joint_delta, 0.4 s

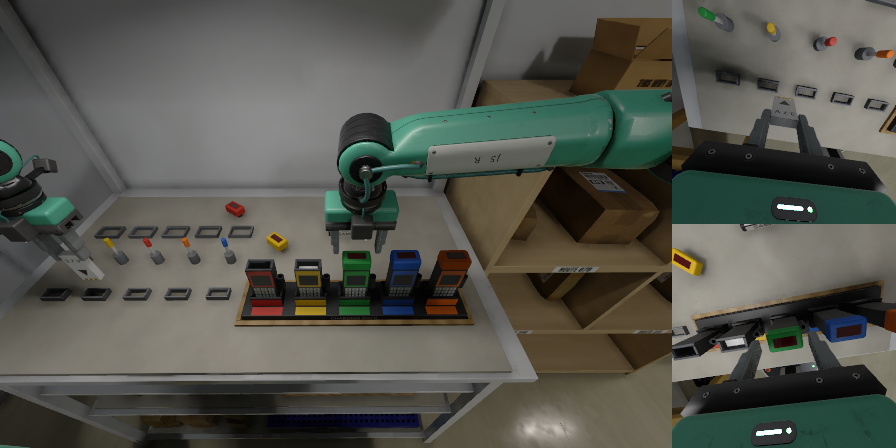R joints 109 21 -98 113 -82 82 -94, 484 -7 200, 12 0 -99, 8 -100 1, 67. L joints 93 89 -86 108 92 -97 24, 453 551 169, 0 0 -100, 8 -100 0, 37. Torso joints 613. Base. Camera 138 8 571, 74 5 -68, 7 -100 0

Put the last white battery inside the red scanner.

R483452514314548544363500 L525432507588535479659465 T504 B500500500
